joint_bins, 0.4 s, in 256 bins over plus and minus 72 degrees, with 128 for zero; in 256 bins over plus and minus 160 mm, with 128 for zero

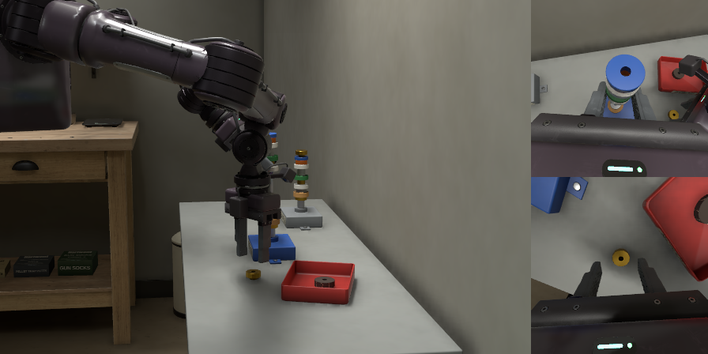R joints 73 36 -94 93 -76 -15 -53, 453 -142 52, 0 0 -100, 33 -94 0, 52. L joints 89 38 -105 112 -34 -33 -65, 548 2 200, 61 -39 -69, -54 -84 -1, 34. Torso joints 801. Base. Camera -102 -1484 467, 39 90 -18, 92 -40 0

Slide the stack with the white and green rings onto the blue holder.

128 128 128 128 128 128 128 121 131 128 127 129 127 129 131 0 128 128 128 128
